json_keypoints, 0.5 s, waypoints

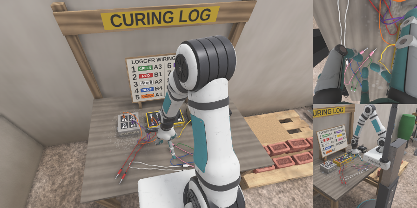R 409 52 164, 0 0 -100, 51 -86 0, 26, tips 0 -21 132, 113 -37 129, 12 17 133, -12 17 132, -113 -37 129. Base. Camera 18 174 976, 63 -12 -76, -18 -98 0
{"arm": {"points": [409.1, 51.9, 283.5, 397.5, 72.2, 163.6, 421.3, 32.5, 163.5], "thumb": [0.0, -21.3, 132.4], "index": [112.5, -37.0, 129.4], "middle": [12.5, 17.0, 132.7], "ring": [-11.9, 17.2, 132.1], "little": [-112.7, -36.7, 129.1]}, "base": [0.0, 0.0, 0.000]}

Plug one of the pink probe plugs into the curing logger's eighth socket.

{"arm": {"points": [375.9, 4.2, 203.5, 365.7, 25.7, 83.7, 381.9, -17.9, 83.5], "thumb": [0.0, -21.5, 132.5], "index": [112.3, -36.2, 129.4], "middle": [12.7, 17.1, 132.9], "ring": [-12.5, 17.5, 132.5], "little": [-112.9, -36.9, 128.8]}, "base": [0.0, -0.4, 0.000]}
